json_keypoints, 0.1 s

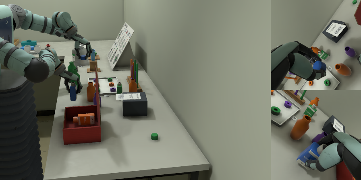R 391 11 859, 0 11 -99, 100 -1 0, 24, tips 13 21 105, 18 56 106, 3 57 105. L 435 89 1010, 0 1 -100, -100 5 0, 20, tips 12 -21 105, 18 -54 106, 3 -55 105. Base. Camera 690 -1424 1383, 0 94 -34, 100 0 0
{"right": {"points": [391.1, -3.1, 978.5, 369.6, 10.8, 859.2, 413.1, 10.5, 859.3], "thumb": [12.8, 20.6, 104.5], "index": [17.6, 56.2, 106.0], "middle": [3.3, 57.3, 105.3]}, "left": {"points": [434.4, 88.1, 1130.4, 414.6, 90.1, 1010.3, 454.8, 88.1, 1010.4], "thumb": [12.0, -21.3, 104.7], "index": [18.1, -53.7, 106.0], "middle": [3.2, -54.7, 104.8]}, "base": [0.0, 0.0, 0.000]}

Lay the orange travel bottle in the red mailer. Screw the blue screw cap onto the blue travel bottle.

{"right": {"points": [380.6, -0.6, 961.0, 366.0, 13.3, 841.9, 394.9, 13.0, 841.8], "thumb": [13.7, 32.7, 101.8], "index": [17.1, 47.0, 103.7], "middle": [3.4, 54.9, 104.5]}, "left": {"points": [432.0, 59.4, 1121.8, 419.2, 60.1, 1001.8, 444.9, 58.6, 1001.8], "thumb": [13.8, -34.1, 101.7], "index": [16.9, -44.8, 103.6], "middle": [3.5, -51.0, 103.3]}}
